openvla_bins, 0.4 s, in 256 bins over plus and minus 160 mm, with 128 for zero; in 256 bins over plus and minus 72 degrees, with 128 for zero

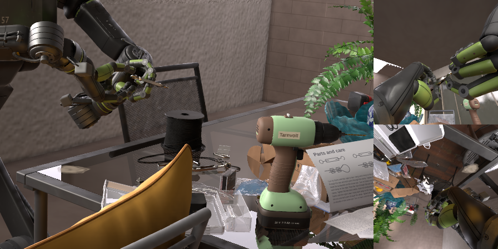R -126 -99 1361, 78 -19 60, -14 87 47, 24, tips 15 27 124, 24 66 125, 6 66 125, -10 40 66, -21 40 59. L -71 -96 1402, 83 19 -53, -23 97 -1, 0, tips 18 -36 106, 20 -53 108, 6 -45 62, -10 -43 56, -22 -41 51. Camera 481, 7 -97 -24

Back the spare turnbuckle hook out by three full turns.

120 127 119 87 124 85 65 128 128 128 128 128 128 128 128 128 128 128 128 128 127 128 128 128 128 128 128 128 1 128 128 128 128 128 128 128 128 128 128 128 128 128 128 128
